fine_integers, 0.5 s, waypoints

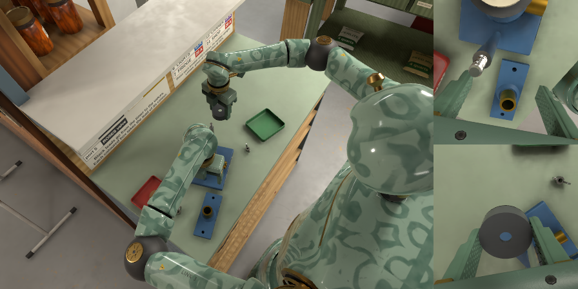R 553 -156 158, 1 0 -100, -100 1 -1, 57. L 434 53 132, 1 0 -100, -91 -42 -1, 78. Base. Camera 126 295 942, 38 -37 -85, -76 -65 -5
55335,-15642,15761,-22104,22251,-76,5731,43415,5287,13248,-26373,16910,-142,7778,0,0,0

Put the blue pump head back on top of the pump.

52381,-8384,22528,-25161,18829,-7,5126,38409,11288,8508,-26472,16796,14,7778,3,-1,1
